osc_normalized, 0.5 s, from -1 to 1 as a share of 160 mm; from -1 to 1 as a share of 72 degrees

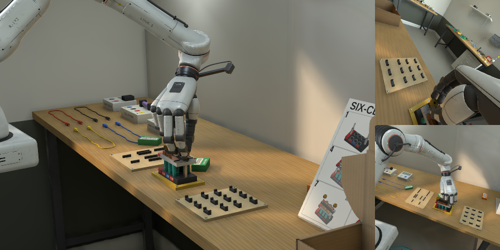R 510 -339 103, 1 -1 -100, -86 -50 -1, 16, tips 20 48 176, 34 86 178, 9 84 177, -14 58 81, -31 58 73. Camera -331 -1728 567, 51 83 -24, 85 -53 -3

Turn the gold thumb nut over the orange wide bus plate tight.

[0.012, -0.010, -0.002, 0.010, -0.004, -0.808, 0.99, 0.000, 0.000, 0.000, 0.000, 0.000, 0.000, 0.000, 0.000, 0.000, -0.002, 0.018, -0.008, -0.001, 0.004, -0.006]
